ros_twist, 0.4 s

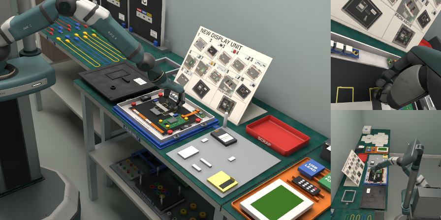R 470 557 38, 5 2 -100, 58 82 4, 3, tips 15 35 124, 21 53 125, 5 52 124. Base. Camera 1536 -362 900, -66 54 -53, 61 79 4

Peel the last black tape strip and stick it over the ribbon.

twist: {linear: {x: 0.004, y: 0.000, z: 0.041}, angular: {x: 0.00, y: 0.00, z: 0.00}}
gripper: {position: 0.006}
thumb: {thumb_x: 0.000, thumb_y: -0.012, thumb_z: 0.000}
index: {index_x: 0.000, index_y: 0.000, index_z: 0.000}
middle: {middle_x: 0.000, middle_y: 0.000, middle_z: 0.000}
cmd_vel: {linear: {x: 0.000, y: 0.000}, angular: {z: 0.000}}
